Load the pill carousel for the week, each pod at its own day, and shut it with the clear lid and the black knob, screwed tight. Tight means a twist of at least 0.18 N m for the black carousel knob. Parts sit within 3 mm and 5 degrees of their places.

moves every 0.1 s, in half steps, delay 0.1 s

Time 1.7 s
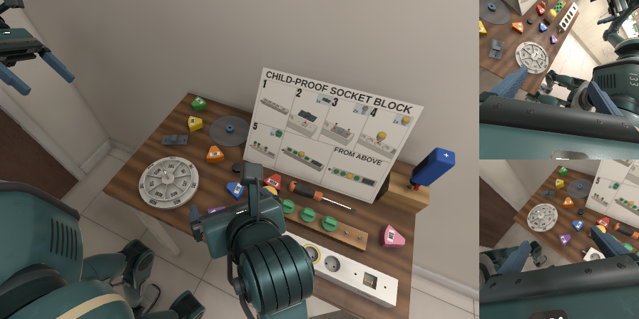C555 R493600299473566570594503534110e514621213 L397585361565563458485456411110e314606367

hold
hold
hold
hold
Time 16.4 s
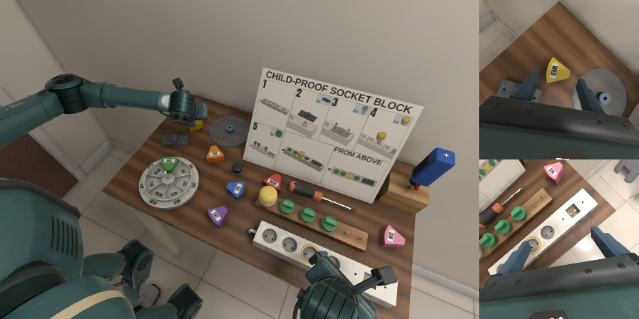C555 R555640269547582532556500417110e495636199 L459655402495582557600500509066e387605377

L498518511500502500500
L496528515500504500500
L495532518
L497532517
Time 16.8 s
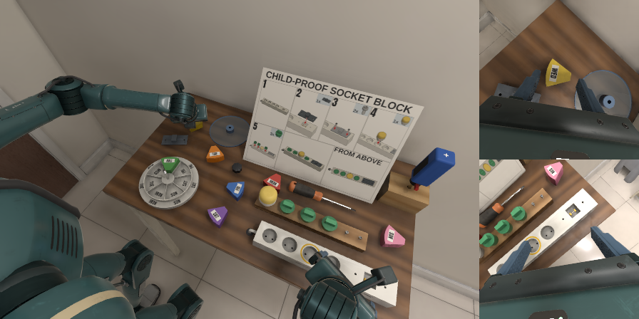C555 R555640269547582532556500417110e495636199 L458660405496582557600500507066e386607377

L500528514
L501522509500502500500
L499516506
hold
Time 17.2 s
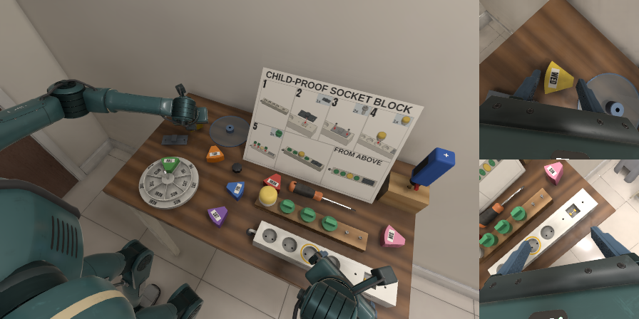C555 R555640269547582532556500417110e495636199 L458665407496582557600500506066e386608377

hold
L500500500500500500482
hold
hold
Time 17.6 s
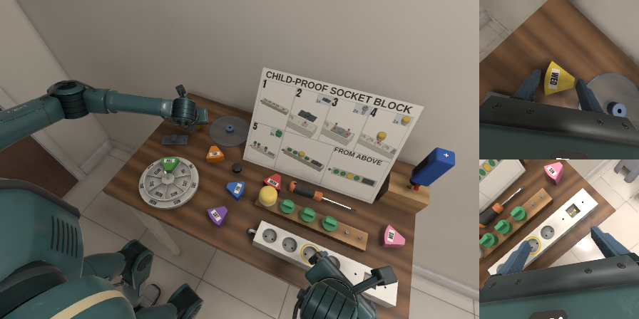C555 R555640269547582532556500417110e495636199 L458665408496582557600500506056e386609377

hold
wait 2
L500492500502500499497
L498484497502502499500
L491472484500506500500
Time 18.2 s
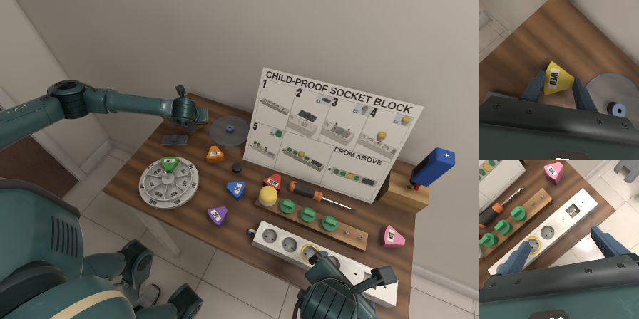C555 R555640269547582532556500417110e495636199 L458664408497582558600500506050e385608377

L485464464498514501500
L475458444500522500500
L467458428500530500500
L462464419500534500500
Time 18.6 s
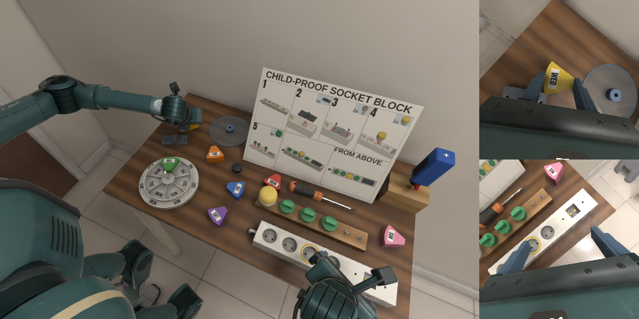C555 R555640269547582532556500417110e495636199 L454657399504582558600500494050e376605381

L459472414501534502500
L459480411501536502500
L459484407498538501500e459490507
L459492407498536501500e465492505
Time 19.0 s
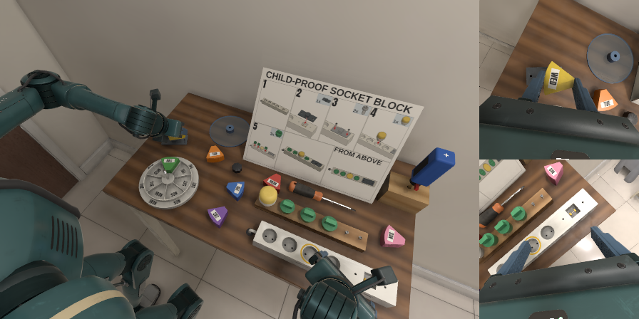C555 R555640269547582532556500417110e495636199 L446651382517581556596500471050e368604382

L459498407500536500500
L459510411501534502500
L465518422500530503500
L476524446498522501500
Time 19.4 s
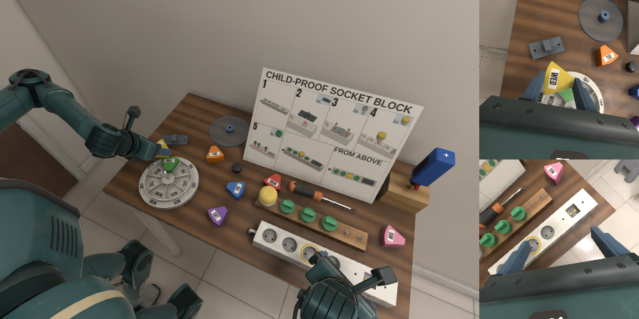C555 R555640269547582532556500417110e495636199 L437650363531581549585500447050e361604383

L485528464500514500500
L491526484500506500500
L498524494
L501516502
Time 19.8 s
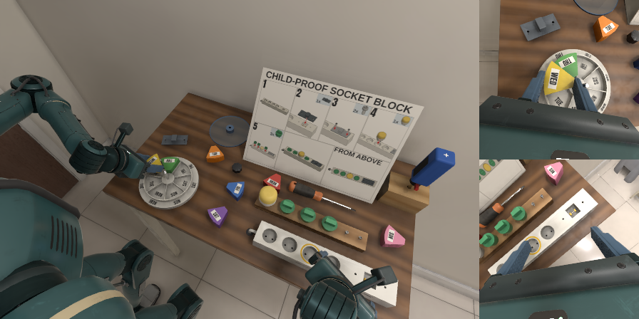C555 R555640269547582532556500417110e495636199 L433656354537581545578500437050e359608382

L500510500
hold
L500502500
hold
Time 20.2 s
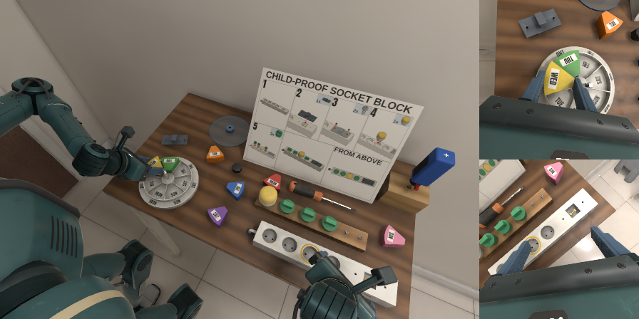C555 R555640269547582532556500417110e495636199 L433658354536582545578500437050e359609381

hold
L500500500500502500490
L500502500
L501504502500502500500
L500506500
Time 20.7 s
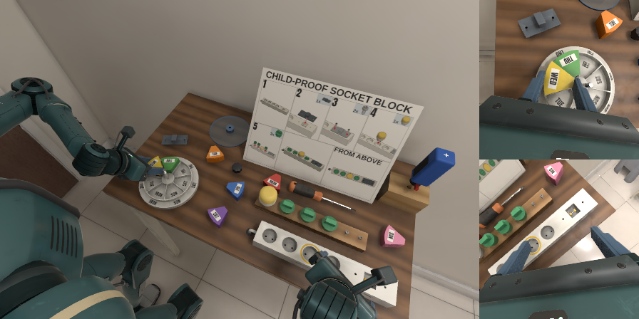C555 R555640269547582532556500417110e495636199 L433658354537582545577500437050e359609381

L500508500
L500510500
L500510500
L500514500
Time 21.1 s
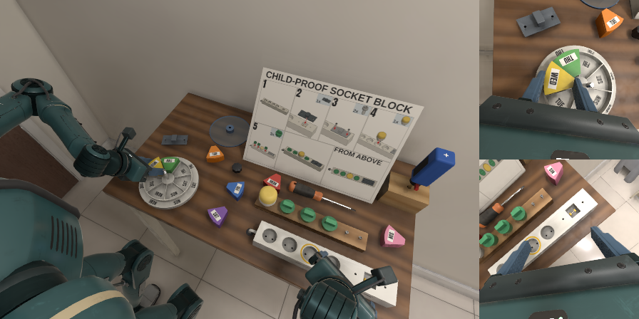C555 R555640269547582532556500417110e495636199 L434660354537581545577500436050e358610381

L500514503
L500508503e501496502
L500506503500500500515
L500502503500500500504
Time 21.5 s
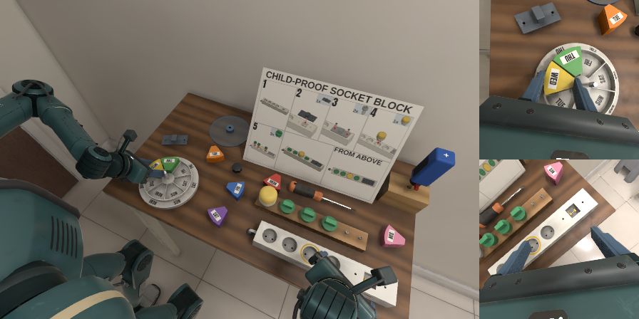C555 R555640269547582532556500417110e495636199 L433662354537582544577500436050e358610381

hold
hold
hold
hold
R488500511500496500500 L502494499
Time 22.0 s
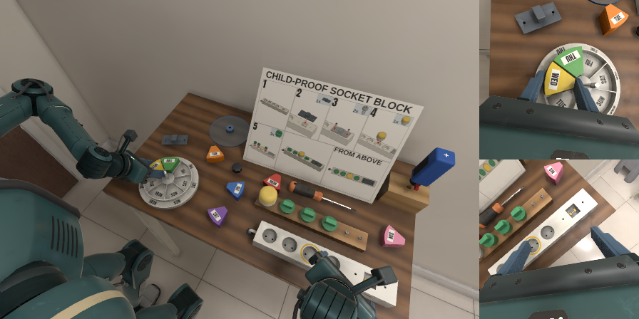C555 R555640269547582532556500417110e495636199 L433662354537582544577500436054e358610381

R472498527500492500500 L500486500
R452498546500488500500 L498468504
R434500563500482500500 L492454513
R423504574500478500500 L484450536500496500500
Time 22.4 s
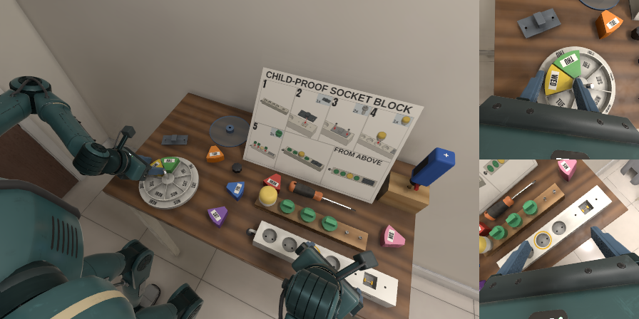C555 R547640277545582535562499421110e496636200 L433657355537582544577500436054e358608382

R418506578501478502460 L475452562500494500500
R414508580501476502460 L465460583500494500500
R415510581501476502460e514516551 L459470598502494499500e405454491
R417512580500476500500e509524562 L456476604502492499500
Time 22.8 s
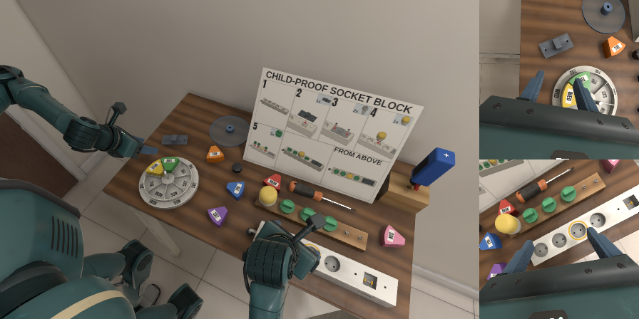C555 R528641296537582543576499435088e501637210 L426648372535581546580500440054e340598382

R415514581502476499500e509520565 L457478606500492500500
R416516579503476500500e517502559 L456480604500492500500
R416518576501478502500e514506561 L456484604500492500500
R416520576501478502500 L456486604502492499500
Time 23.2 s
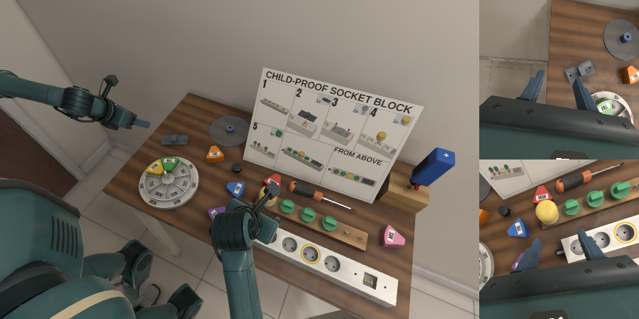C555 R512644311531582548585499447066e503640220 L418644392533582548583500444054e328593378

R419522576501476502500e496516571 L456488604502492499500
R429526569500478500500e503504559 L455492600500492500500
R444530559500484500500e496506547 L461494594500494500500
R463526541501490502500 L470498572502494499500
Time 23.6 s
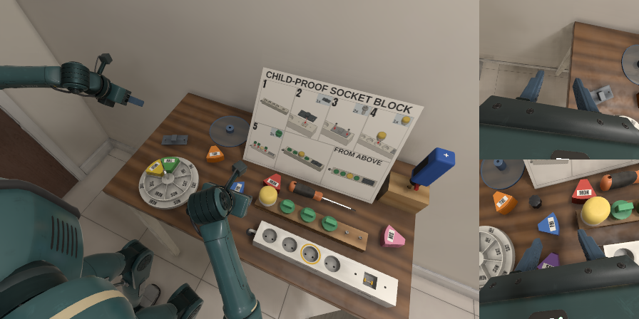C555 R495650328523582552592499461066e503642237 L408642416530581550586500449054e318590373

R482520523501494502500 L481500545
R496512508 L489500520
hold
R500500500 L500500500
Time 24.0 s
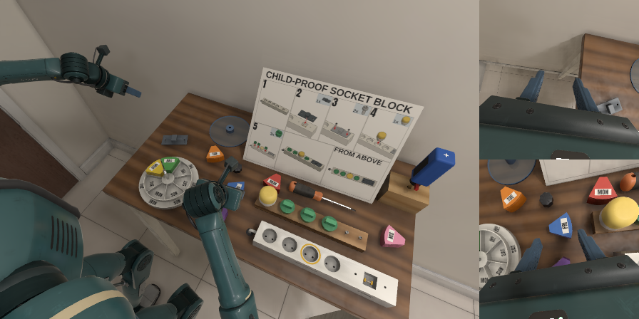C555 R493653331521582553593500464066e502644238 L405642422529581551587500450054e317590373

hold
R501500502
R503504505
R508510511500502500500
R511518519500504500500
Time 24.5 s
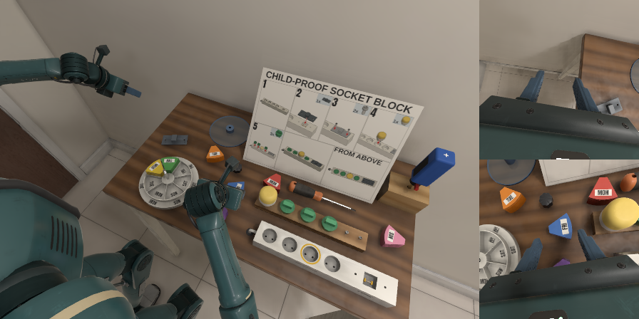C555 R494654333521582553593500463066e501644239 L405642422529581551587500450054e317590373

R512524524500504500500
R509526520
R508526514
R505526511
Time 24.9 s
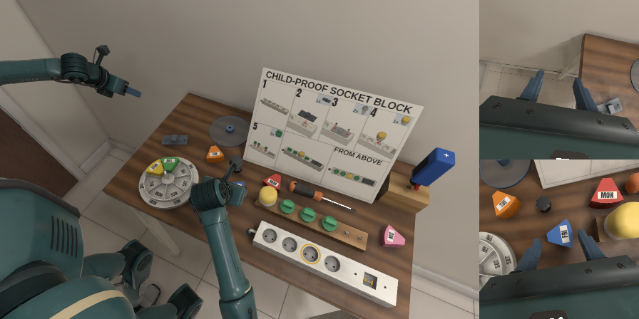C555 R495659336522582553592500462066e500645241 L405642422529581551587500450054e317590373

R504526509
R502520506
R502514503
hold
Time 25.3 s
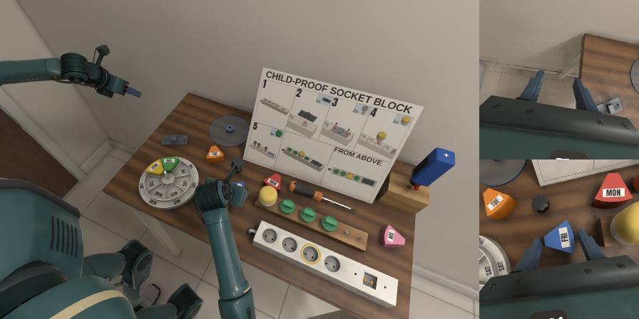C555 R496664338522582553592500462066e499646240 L405642422529581551587500450054e317590373

hold
R500500500500500500482
hold
hold
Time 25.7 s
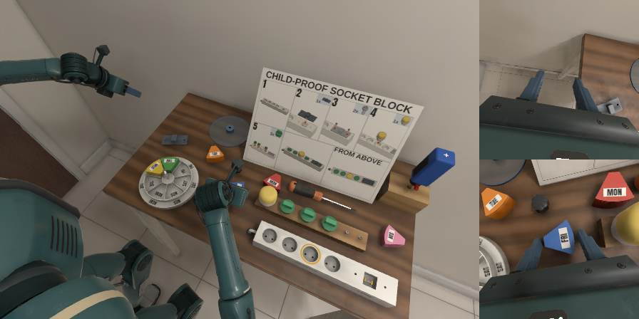C555 R496664338522582553592500462057e499646240 L405642422529581551587500450054e317590373

hold
hold
hold
R498494501
R493486505500496500500
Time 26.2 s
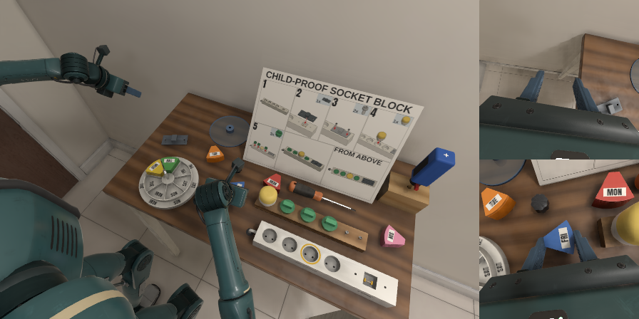C555 R496663338522582553592500462051e499646240 L405642422529581551587500450054e317590373

R480474509500486500500
R463468516500474500500
R442464526500460500500
R427466532500450500500
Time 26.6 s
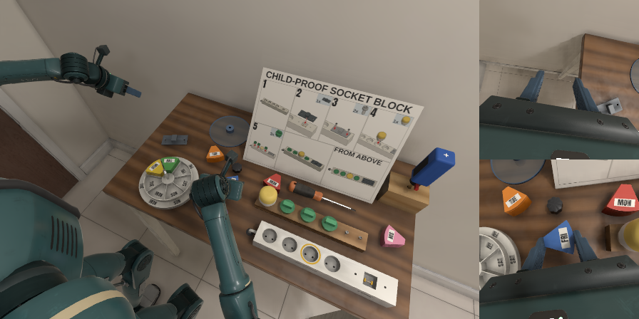C555 R491658341514582555597500475051e500644243 L405642422529581551587500450054e317590373

R418470533500444500500
R415474533498442501500
R415478533498440501500
R418482533501442502500
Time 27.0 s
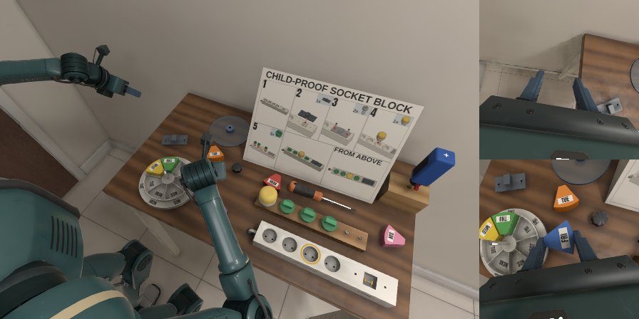C555 R471651349488582555597500522051e502640256 L405642422529581551587500451054e317590373

R421488531501444502500
R428494526500448500500e484492550
R443502520500460500500
R462510512501474502500
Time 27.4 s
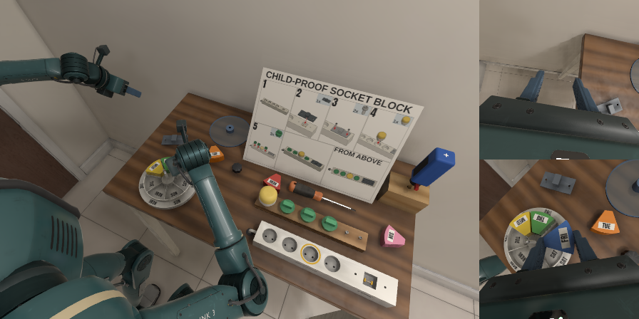C555 R455650355468582547583500556051e499638267 L405642422529581551587500451054e317590373

R482510505501486502500
R494508502
hold
hold
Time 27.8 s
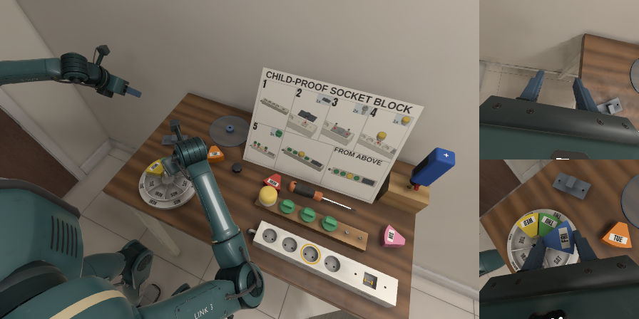C555 R453652356464582545579500562051e498638267 L405642422529581551587500450054e317590373

hold
R498504497
R494508495
R494512495500498500500
R496516498
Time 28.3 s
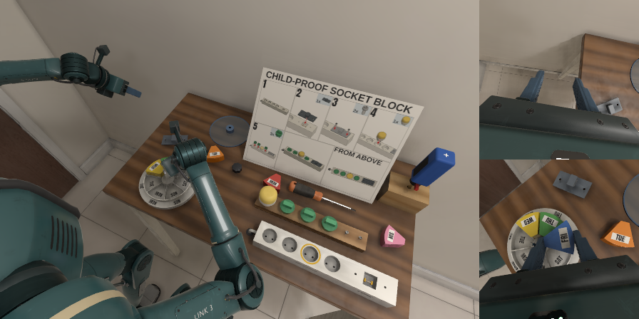C555 R452653355464582545579500562051e498639267 L405642422529581551587500450054e317590373

R499518498
R500514500
R500508500
hold
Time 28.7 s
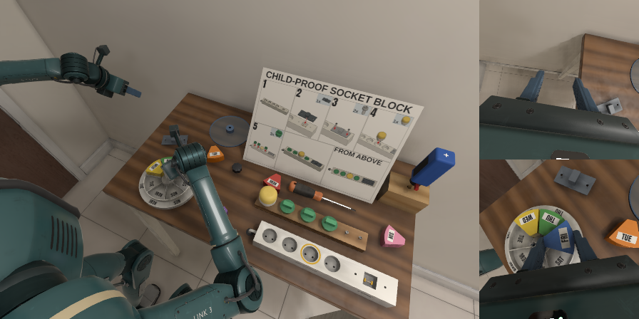C555 R452656355464582545578500562051e498640266 L405642422529581551587500450054e317590373

hold
hold
R500500500500500500490
R500502500
R500506500
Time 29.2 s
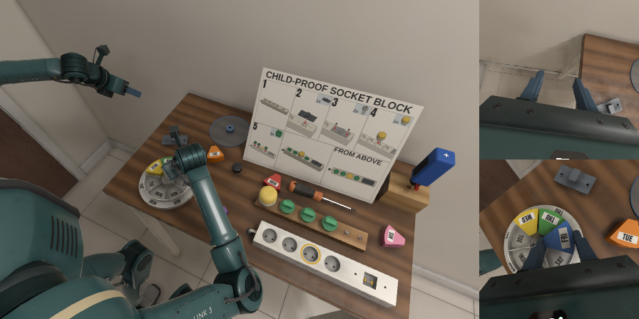C555 R452656355464582545578500562050e497640266 L405642422529581551587500450054e317590373

R502508499
R502508499
R500510500
R500512500
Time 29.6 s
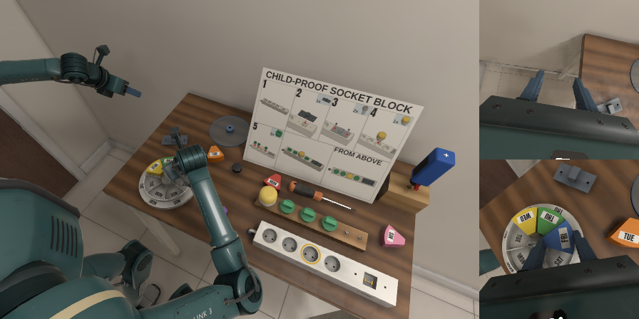C555 R452658355464582545578500562050e497641265 L405642422529581551587500450054e317590373

R500510500
R500508500
R500506500
R500504500500500500514
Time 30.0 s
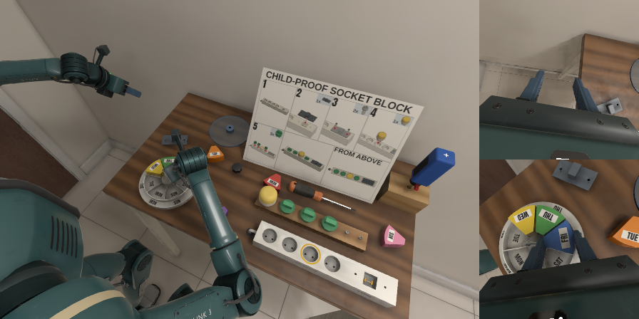C555 R452660355464582545578500562050e497641264 L405642422529581551587500450054e317590373

R500502500500500500504
hold
hold
hold
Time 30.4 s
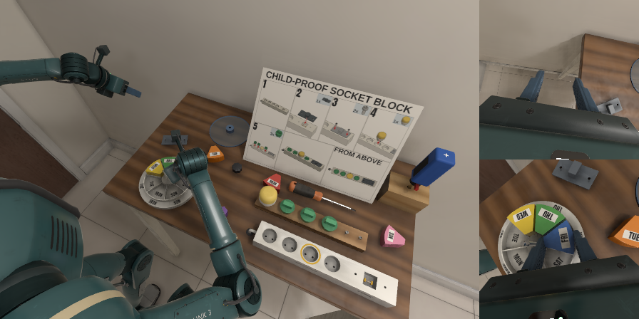C555 R452660355464582545578500562051e497641264 L405642422529581551587500450054e317590373

hold
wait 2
R500494500
R501486502
R503472500500502500500
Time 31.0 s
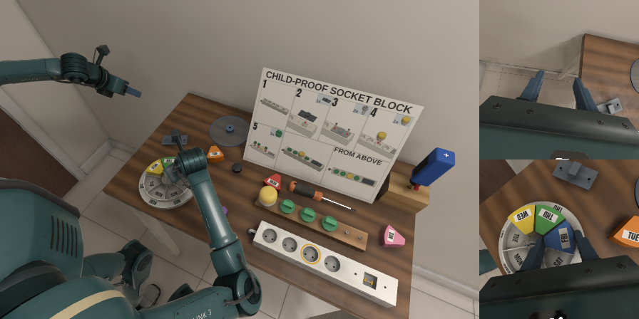C555 R452659355464582545578500562054e497641264 L405642422529581551587500450054e317590373

R509462499497504500500
R528458495493508500500
R551460493487514499500
R578472489482522498500
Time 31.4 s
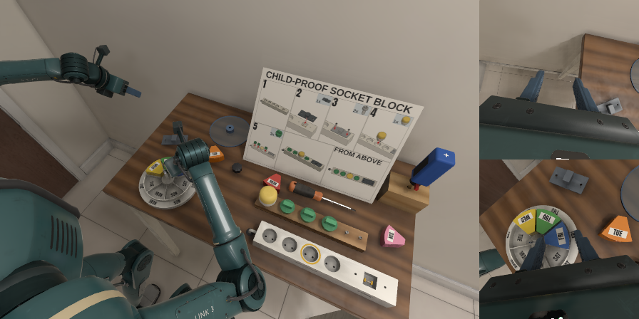C555 R458650354467584543582503557054e501637267 L405642422529581551587500450054e317590373

R596484484479528498512e527476493
R607492481478532496500e526478489
R608494483478534496500
R609498482478536493500
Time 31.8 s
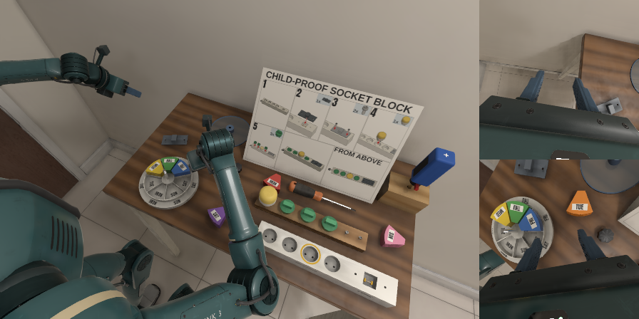C555 R477648351476590536592508539066e505633265 L405642422529581551587500450054e317590373

R609500482480536492500
R611502481481536491500
R609504482481534491500
R608506480484536492500
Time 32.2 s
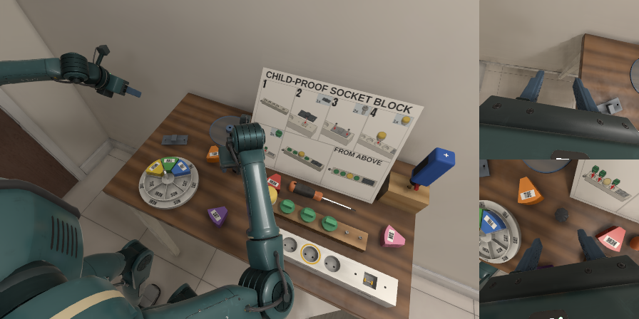C555 R503648346490596526599507510066e512625263 L405642422529581551587500450054e317590373

R607508481486536490500
R592514484489530491500e507488500
R572522488491524491500
R544522493494516495500
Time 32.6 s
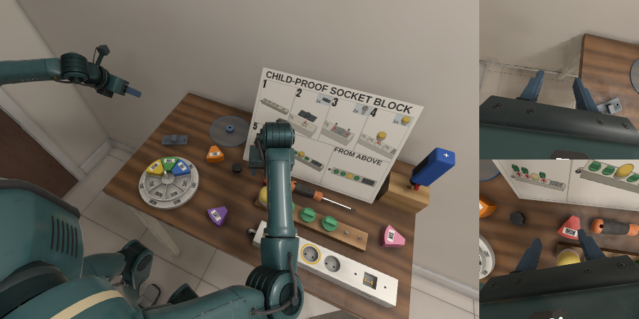C555 R522651343501598518599502486066e514622262 L405642422529581551587500450054e317590373

R522516497497508495500
R507508500
hold
hold
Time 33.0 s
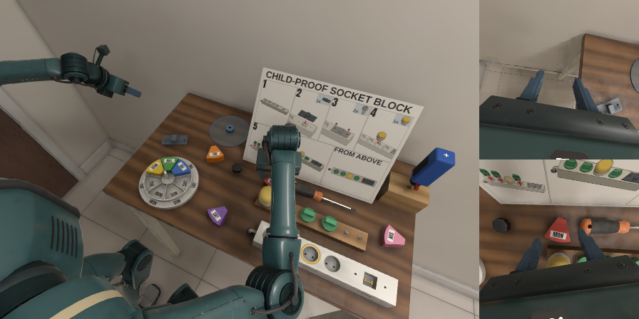C555 R525653342503599516599500483066e514622262 L405642422529581551587500450054e317590373

hold
R495510503500498500500
R491518504
R491528504500498500500
R493532505
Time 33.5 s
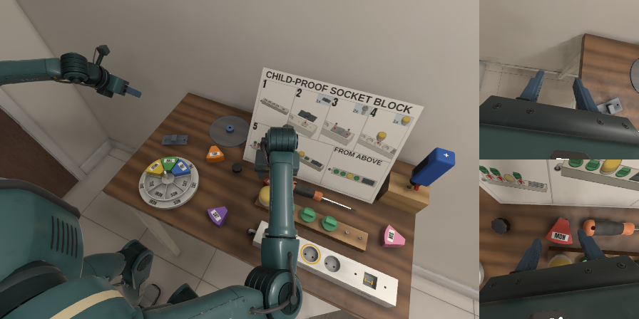C555 R524657343503599516599500484066e513623262 L405642422529581551587500450054e317590373

R495534503
R498532504
R500524503
R500518500
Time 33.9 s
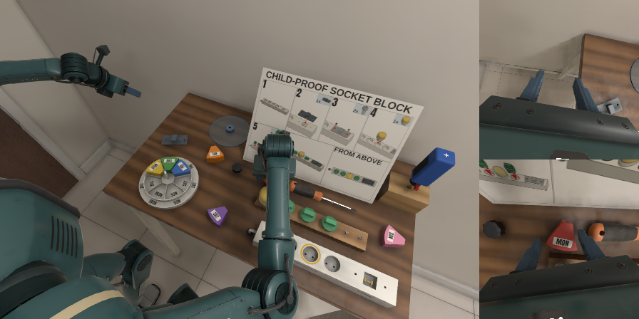C555 R523663344503599516599500484066e512625262 L405642422529581551587500450054e317590373

hold
hold
hold
R501500502500498500484
hold
